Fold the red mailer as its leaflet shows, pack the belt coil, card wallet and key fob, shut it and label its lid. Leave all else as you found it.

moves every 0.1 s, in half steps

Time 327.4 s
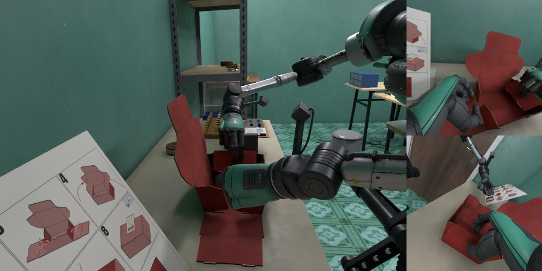C518 R520576444497597475489475404033t516527623i523575624m507575625r490541562l478540556e595522514 L516565379508563578599502489011t517472607i517434608m507457574r490460566l478461559e599518285

Rt500503499 L502500499
hold
hold
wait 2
Ri500500501 L503498500
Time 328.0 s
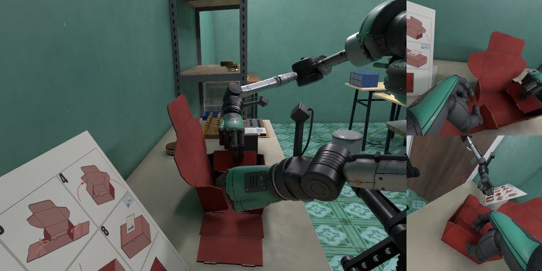C518 R520576444497597476489475404033t516527623i523575624m507575624r490541562l478540556e595522514 L516565379508561579600500490011t517472607i517434608m507457574r490460566l478461559e599518285

L504498502
hold
hold
hold
Lt500502502i499496502m499500502
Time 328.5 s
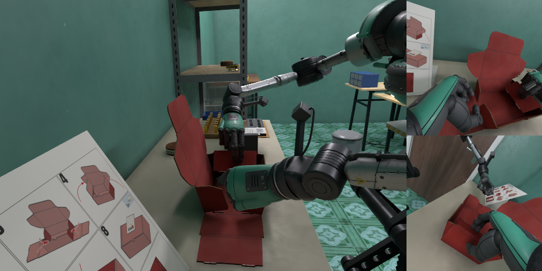C518 R520576444497597475489475404033t516527623i523575625m507575624r490541562l478540556e595522514 L516565379508561579600500490011t517472607i517434608m507457574r490460566l478461559e599518284

Ri500499499 Lt500516512i499481507m499496514r500501506l501501503
Rt500504500 Lt500539514i498459506m497468536r497486534l501499519
Lt498553503i502449499m498435537r496448548l496473543
Lt496545490i505460493m499423517r496415530l489432534
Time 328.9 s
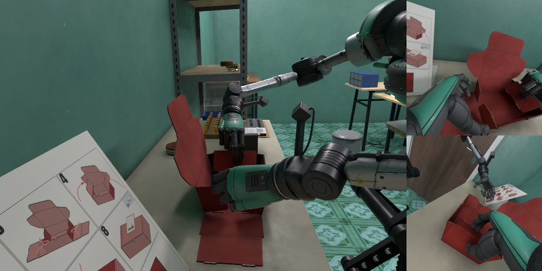C518 R520576444497597476489475404033t516527624i523575625m507575624r490541562l478540556e595522514 L516565379508561579600500490096t517518620i517386614m503411616r486430612l477450596e599518284

Lt497527486i505477492m500448499r498431507l490421505
Lt499511490i503490495m501476494r502460489l493444482
Lt501504495m500490495r502485492l500475482
Li502502503m500498501r501497499
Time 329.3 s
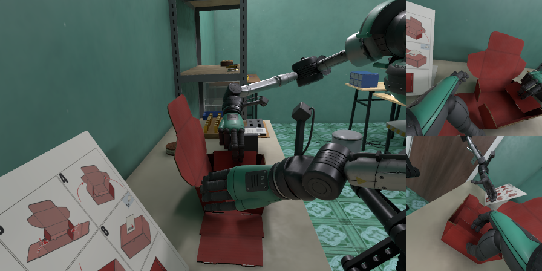C518 R520576444497597476489475404033t516527624i523575625m507575624r490541562l478540556e595522514 L516565379508561579600500490096t515536606i521370607m504371610r487371606l468377586e599518284

Li505493495m500504506r497500503
Rt499503499 Li505491493m501502505r496497501
Li503490492m501498502r497495498
Li501494495m500494499r498493496
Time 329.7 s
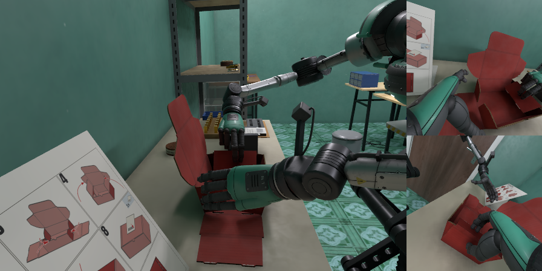C518 R520576444497597476489475404033t516527624i523575625m507575624r490541562l478540556e595522514 L516565379508561579600500490096t515536606i526362601m505373615r484369607l469376584e599518284

Li501496496m500494498r499494496
Li501496496m500494498r499495497
Li500497498m500494499r500495497
Lm500495499r500496497
